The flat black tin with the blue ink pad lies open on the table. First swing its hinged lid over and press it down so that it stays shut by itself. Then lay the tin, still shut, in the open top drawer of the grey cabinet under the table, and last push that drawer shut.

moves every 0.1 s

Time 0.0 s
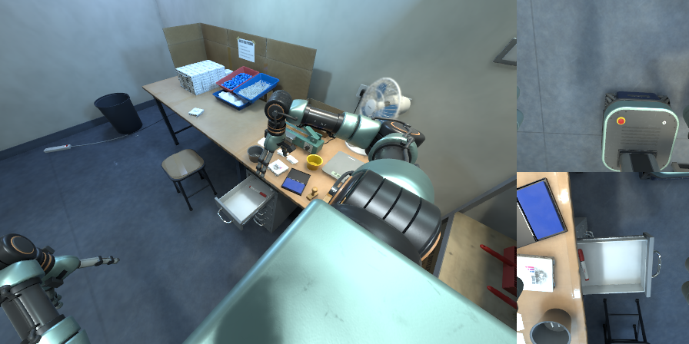C549 R513622367500600500431500428126t500425646i512574647m488574647e586573336 L370652271500600500569500572126t500575645i512426647m488426647e424621219

R501499498 L500499499
R501496498 L500497499
R501490498e499494500 L500491499e500491500
R501481498e499485500 L500482499e500482500
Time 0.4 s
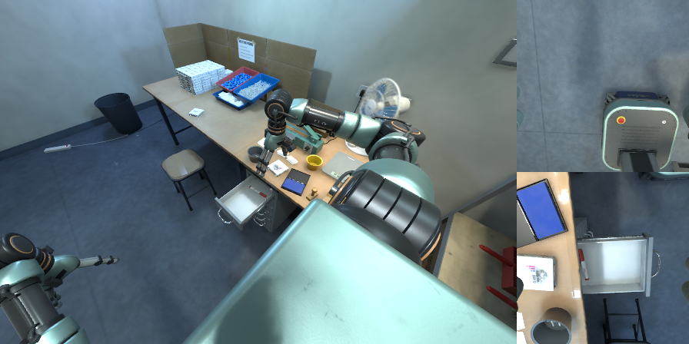C549 R513621367500600500431500428126t500425646i512574647m488574647e586573336 L370652271500600500569500572126t500575645i512426647m488426647e424622219

R501474498e499478500 L500474498e499476501
R501472498e499477501 L501472498e499477501
R501473498e499479500 L500474499e499477501
R501475498e499480500 L500476499e499477501
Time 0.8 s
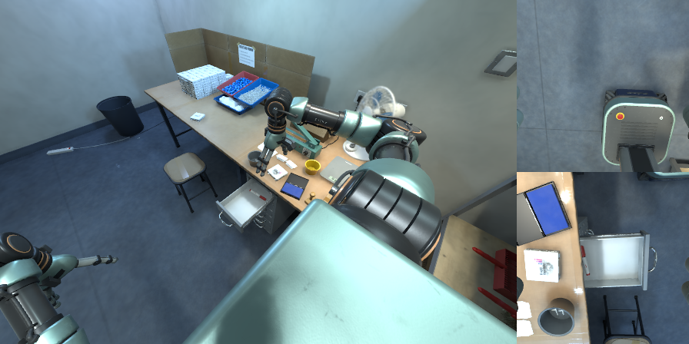C549 R513620367500600500431500428126t500425646i512574647m488574647e586571337 L370650272500600500569500572126t500575645i512426647m488426647e424620220

R501479498e499482500 L500479499e499478500
R501479499e499482499 L500479499e500478500
R501484498e499486498 L500485499e501479499
L500493498
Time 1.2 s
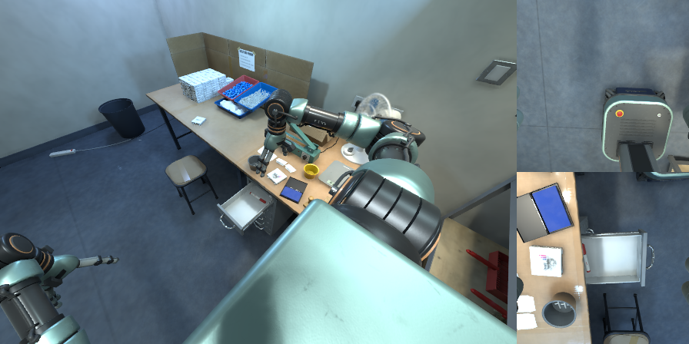C549 R513622367500600500431500428126t500425646i512574647m488574647e586573336 L370652272500600500569500572126t500575645i512426647m488426647e424621219

hold
hold
hold
hold
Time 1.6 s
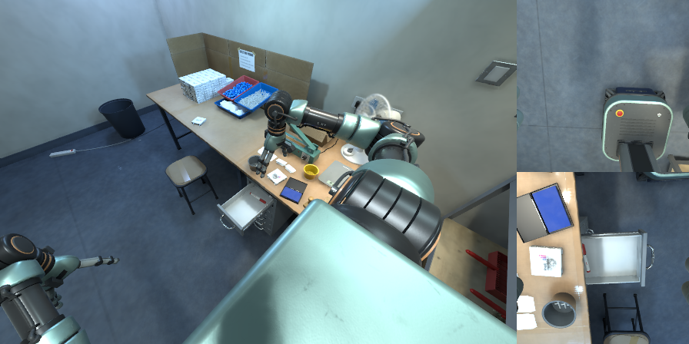C549 R513622367500600500431500428126t500425646i512574647m488574647e586573336 L370652271500600500569500572126t500575645i512426647m488426647e424621219

hold
Rt500494497i500506497m500506497
Rt500485491i500516492m500516492
Rt500478484i500524486m500524486
Rt500479483i500523485m500523485
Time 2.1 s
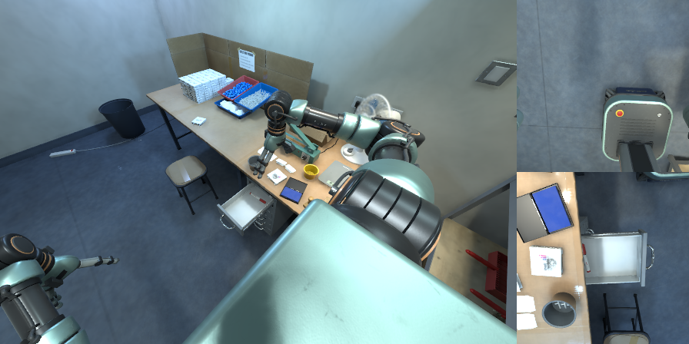C549 R513622367500600500431500428126t500412638i512588640m488588640e586573336 L370652271500600500569500572126t500575645i512426647m488426647e424621219

Ri500515489m500515489
hold
hold
Rt500499499
Ri500500499m500500499
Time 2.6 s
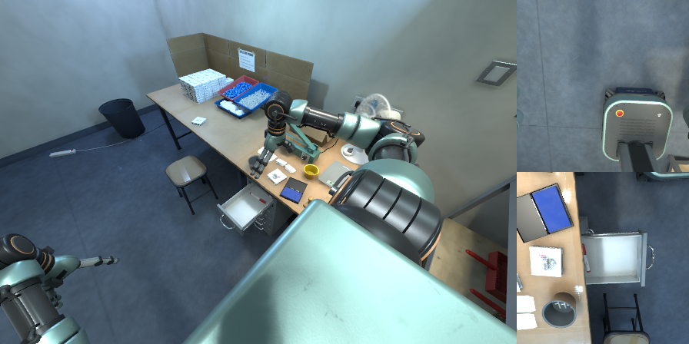C549 R513622367500600500431500428126t500399626i512602629m488602629e586573336 L370652271500600500569500572126t500575645i512426647m488426647e424621219

R500499498i500500499m500500499
R499500497499499501500
R496501495498499503500
R494501493497498504500
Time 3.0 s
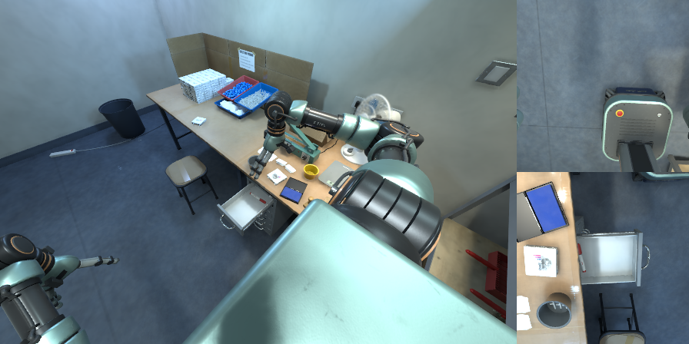C549 R512623366498600498431497427126t500398626i512601629m488601629e586574336 L370652271500600500569500572126t500575645i512426647m488426647e424621219

R491502491496498506500
R488503489494497508500
R486504488494497509500
R483504486493497510500
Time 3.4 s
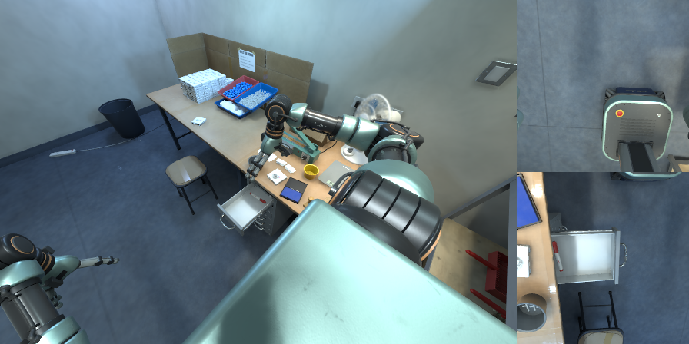C549 R506624362487599489436483425126t500398626i512601629m488601629e586574336 L370652271500600500569500572126t500575645i512426647m488426647e424621219

R481503484492497512500
R478501483491497514500
R477500483490498515500
R474498483490498517500
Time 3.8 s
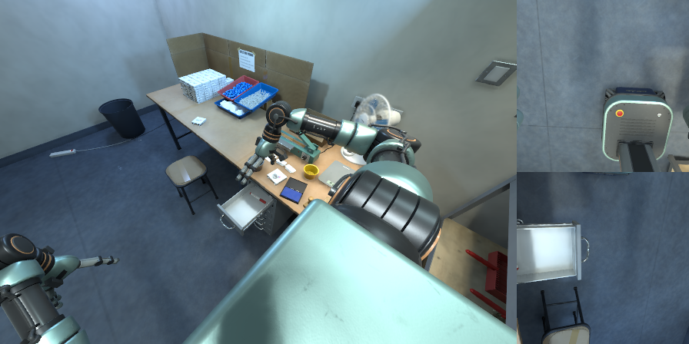C549 R497625355469592475444461427126t500398626i512601629m488601629e586577335 L370652271500600500569500572126t500575645i512426647m488426647e424621219

R473495484490499519500
R471492484489501521500
R471490486489503522500
R471487490489504522500
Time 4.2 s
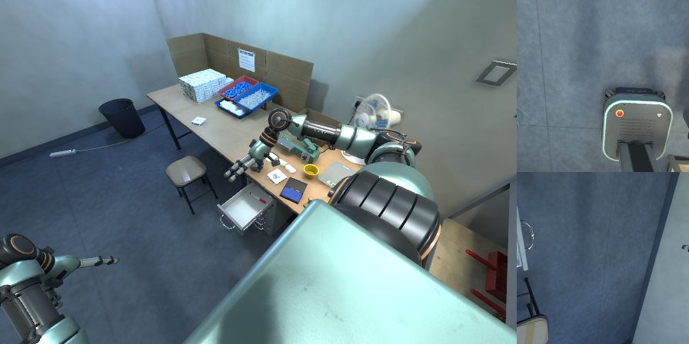C549 R484622350444575464457437435126t500398626i512601629m488601629e587578333 L370652271500600500569500572126t500575645i512426647m488426647e424621219

R471484495489506523500
R471482500489509524500
R474481507489513523500
R477481514490515522500
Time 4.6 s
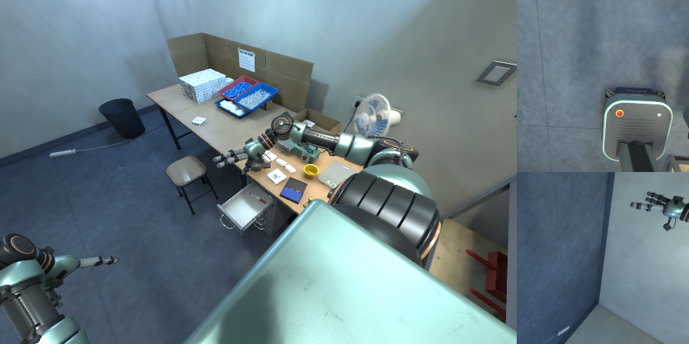C549 R472614351419547463473416452126t500398626i512601629m488601629e587583331 L370652271500600500569500572126t500575645i512426647m488426647e424621219

R481482521490518522500
R486484528490521521500
R492489536489524518500
R498495543489527515500
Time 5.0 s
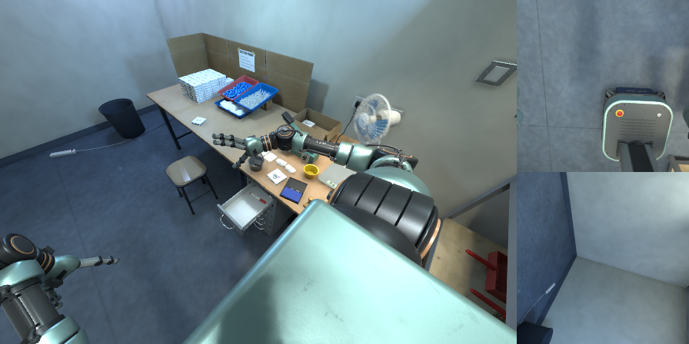C549 R466608365403518486486405472126t500398626i512601629m488601629e588587328 L370652271500600500569500572126t500575645i512426647m488426647e424621219

R506503549488529512500
R514513551488531509500
R522524552487532505500
R531535552486534501500
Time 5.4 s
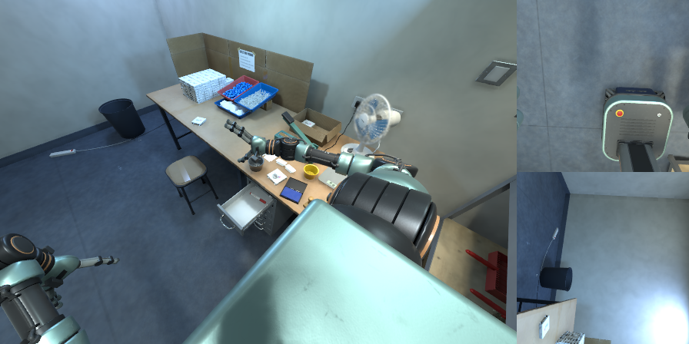C549 R473616388404509527489401495126t500398626i512601629m488601629e589592324 L370652271500600500569500572126t500575645i512426647m488426647e424621219

R540545548485533496500
R547556540484532492500
R554564531484531487500
R560571520484528482500
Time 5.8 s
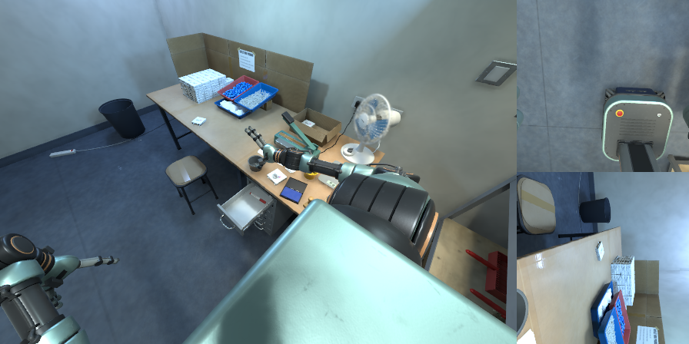C549 R493640405427531561480405524126t500398626i512601629m488601629e590595319 L370652271500600500569500572126t500575645i512426647m488426647e424621219

R563573508484523477500
R561570497484516473500
R554558490487507471500
R545544487490499472500
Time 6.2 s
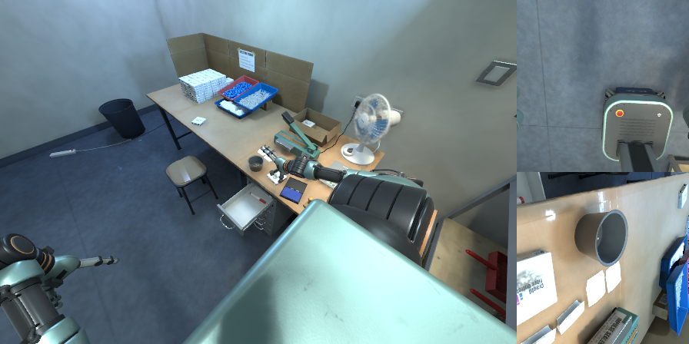C549 R517668405457565563454424546126t500398626i512601629m488601629e592597315 L370652271500600500569500572126t500575645i512426647m488426647e424621219

R538533488493494473500
R530522490495490476500
R526516491496486477500
R523511492496484478500
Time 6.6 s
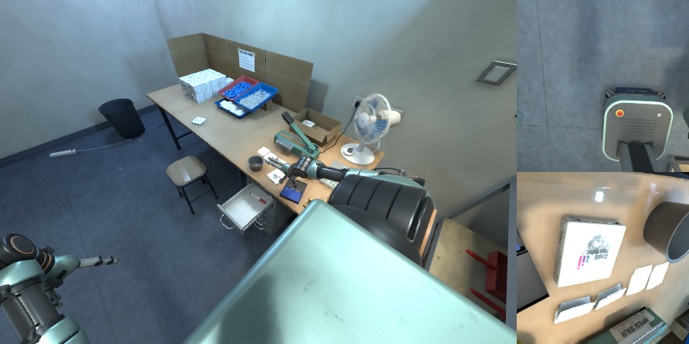C549 R530679401473581552425448541126t500398626i512601629m488601629e592596316 L370652271500600500569500572126t500575645i512426647m488426647e424621219

R520508493497482480500
R518505495497481481500
R517504495497480482500
R515502495496480483500
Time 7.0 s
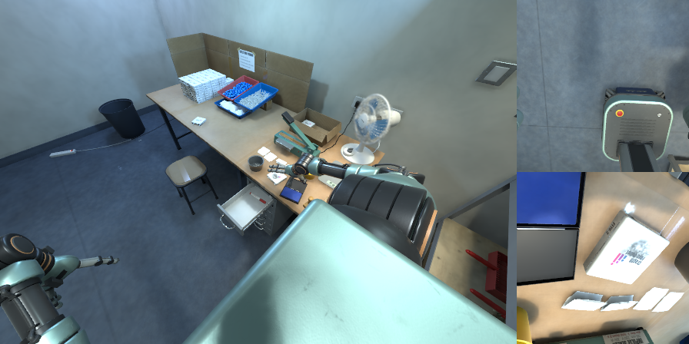C549 R537681399482589543406472519126t500398626i512601629m488601629e592594318 L370652271500600500569500572126t500575645i512426647m488426647e424621219

R515501494496479485500
R514500494496479486500
R513499494496479487500
R512499493495479488500
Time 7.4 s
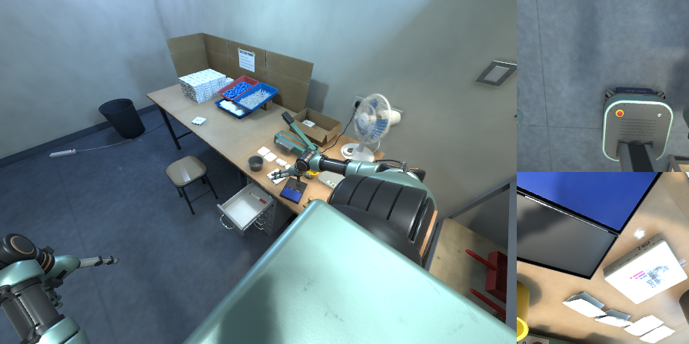C549 R543682397489594533401491492126t500398626i512601629m488601629e592592320 L370652271500600500569500572126t500575645i512426647m488426647e424621219

R511499493494480489500
R511498492494480490500
R510497493495481492500
R510497492495481493500
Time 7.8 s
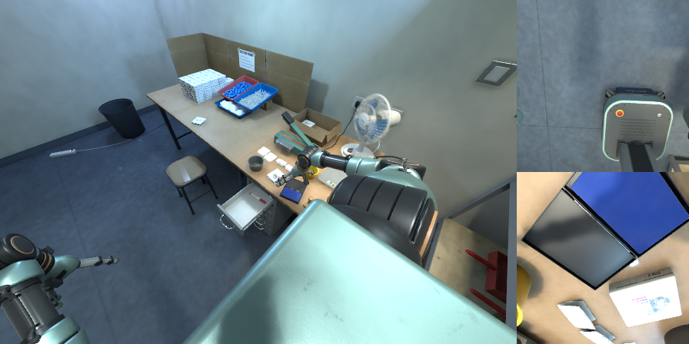C549 R548682394494597523407502464126t500398626i512601629m488601629e592590321 L370652271500600500569500572126t500575645i512426647m488426647e424621219

R508497492494482494500
R508497492494482494500
R507496493494482495500
R506496493495484496500
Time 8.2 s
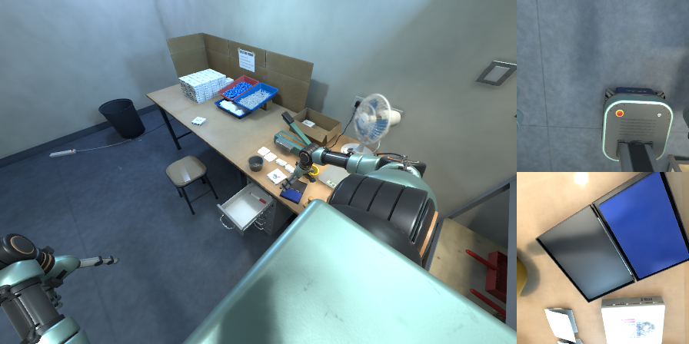C549 R551681391496599514419505442126t500398626i512601629m488601629e592589323 L370652271500600500569500572126t500575645i512426647m488426647e424621219

R505495494495485497500
R505495493495485497500
R505495494496486498500
R504496494496488498500
